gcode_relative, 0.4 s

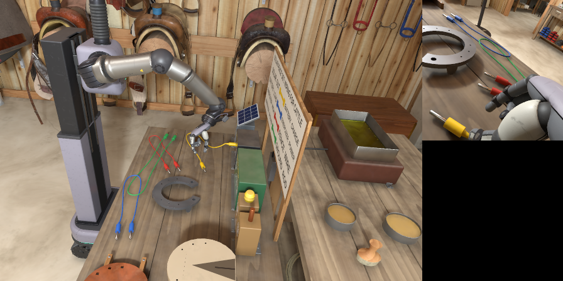R 502 -251 61, 18 -43 -88, -92 -38 0, 16, tips 13 20 105, 13 60 105, 5 37 63, -8 34 56. Base. Camera 555 -1248 759, -1 84 -54, 100 6 7

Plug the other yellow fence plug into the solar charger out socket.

G91 G1 X1.9 Y-3.5 Z-6.4 A0.0 B0.1 C-0.1 S15.9
